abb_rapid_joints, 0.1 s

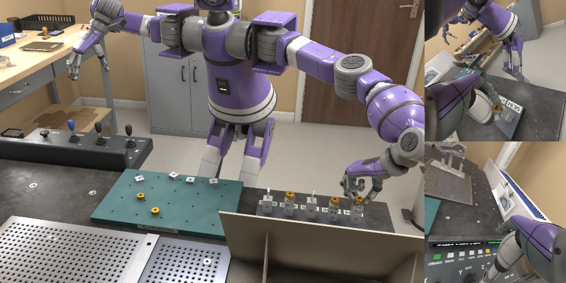R joints 115 97 -63 143 79 -89 62, 350 -332 272, 0 0 -100, 95 -30 0, 96, tips 15 -12 123, 21 106 124, 4 106 125, -13 107 122. L joints 110 68 -106 33 129 -107 -140, 373 564 99, 1 -1 -100, 25 97 0, 13, tips 16 -33 124, 24 -61 125, 6 -61 125, -10 -43 55. Torso joints 448. Camera 1225 640 695, -76 -44 -48, -50 87 -1
T_ROB_R: MoveAbsJ [114.9,97.1,-63.2,143.1,79.0,-89.4,61.8], vmax, fine, tool0;
T_ROB_R: g_MoveTo 96.0;
T_ROB_R: Set_thumb [15.0,-12.0,123.1];
T_ROB_R: Set_index [21.1,105.6,124.2];
T_ROB_R: Set_middle [4.0,106.3,125.3];
T_ROB_R: Set_ring [-12.5,106.7,121.6];
T_ROB_L: MoveAbsJ [110.1,68.2,-105.6,33.2,129.4,-107.0,-139.9], vmax, fine, tool0;
T_ROB_L: g_MoveTo 13.4;
T_ROB_L: Set_thumb [16.1,-32.9,123.8];
T_ROB_L: Set_index [24.3,-61.5,125.0];
T_ROB_L: Set_middle [6.4,-61.0,124.5];
T_ROB_L: Set_ring [-9.9,-43.4,55.4];
Set_torso [447.6];

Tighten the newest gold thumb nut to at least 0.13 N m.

T_ROB_R: MoveAbsJ [114.8,97.0,-63.2,143.0,78.9,-89.5,61.8], vmax, fine, tool0;
T_ROB_L: MoveAbsJ [110.3,68.0,-105.8,33.4,129.2,-107.1,-139.4], vmax, fine, tool0;
T_ROB_L: g_MoveTo 0.0;
T_ROB_L: Set_thumb [16.1,-34.8,123.4];
T_ROB_L: Set_index [23.8,-61.0,124.5];
T_ROB_L: Set_middle [6.4,-59.5,124.1];
T_ROB_L: Set_ring [-9.9,-43.4,55.3];
